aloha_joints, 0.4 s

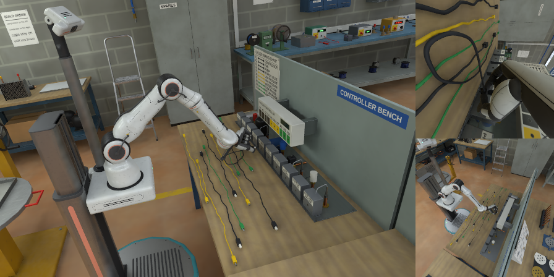R joints -8 47 102 -44 -45 -24, 775 211 40, 79 1 -61, -1 100 1, 2, tips 25 50 154, 26 83 156, 9 64 89, -14 62 79, -32 60 72. Torso joints 546. Base. Camera 278 -1170 912, 15 87 -47, 97 -22 -11
[-0.141, 0.818, 1.782, -0.761, -0.787, -0.416, 0.02, 0.025, 0.050, 0.154, 0.026, 0.083, 0.156, 0.009, 0.064, 0.089, -0.014, 0.062, 0.079, -0.032, 0.060, 0.072, 0.546, 0.000, 0.000, 0.000]

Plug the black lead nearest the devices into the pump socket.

[-0.113, 0.873, 1.695, -0.832, -0.779, -0.362, 0.00, 0.025, 0.057, 0.151, 0.027, 0.075, 0.152, 0.009, 0.064, 0.089, -0.015, 0.062, 0.079, -0.031, 0.060, 0.072, 0.546, 0.000, 0.000, 0.000]
